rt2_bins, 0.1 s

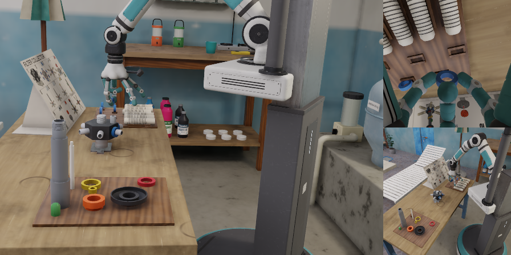R 575 148 89, 0 0 -100, 52 85 0, 93, tips 0 -119 127, 110 -36 130, 13 19 147, 13 -17 93, -22 -8 146. Base. Camera -483 1528 482, 44 -85 -27, -88 -47 6

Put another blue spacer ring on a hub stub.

0 118 144 137 128 128 112 130 128 128 128 128 128 128 128 128 128 128 128 128 128 128 128 128 128 128
